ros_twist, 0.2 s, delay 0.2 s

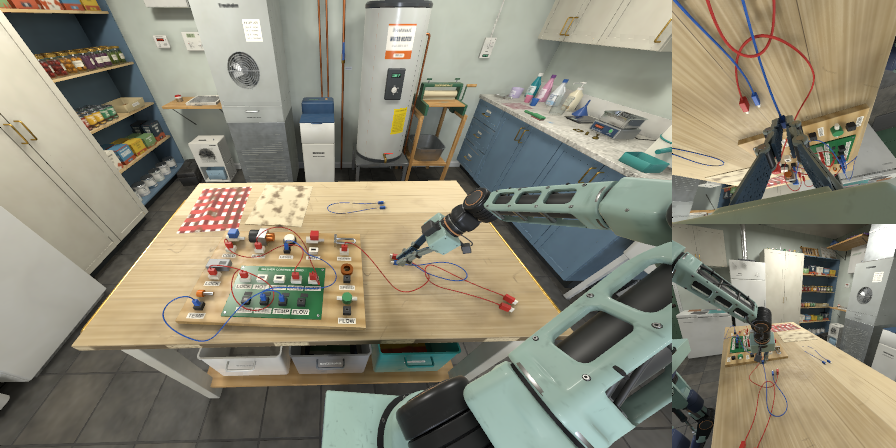R 477 -50 95, 5 52 -85, -100 7 -2, 9. Base. Camera 3 140 674, 73 5 -68, 6 -100 0

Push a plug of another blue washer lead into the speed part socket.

twist: {linear: {x: -0.037, y: 0.130, z: 0.098}, angular: {x: -1.00, y: 0.04, z: 0.07}}
gripper: {position: 0.000}
cmd_vel: {linear: {x: 0.000, y: 0.000}, angular: {z: 0.00}}
